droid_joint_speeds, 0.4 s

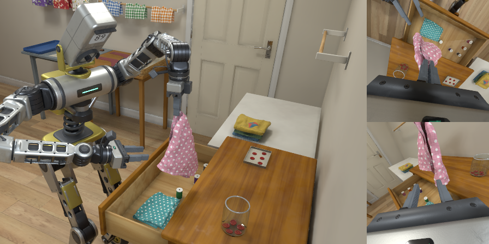R joints 92 57 -108 117 -161 -6 64, 463 -44 1030, 40 89 -22, 91 -41 -2, 43. L joints 131 3 -127 49 -39 96 60, 522 65 1178, 0 0 -100, -42 91 0, 3. Torso joints 401. Base. Camera 1135 -681 1644, -55 70 -46, 77 64 5

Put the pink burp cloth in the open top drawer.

[0.01, -0.11, -0.11, -0.30, 0.38, -0.54, -0.46, 0.64, 0.00, 0.00, 0.00, 0.00, 0.00, 0.00, 0.00, 0.99, 0.001, 0.000, 0.000, 0.000]
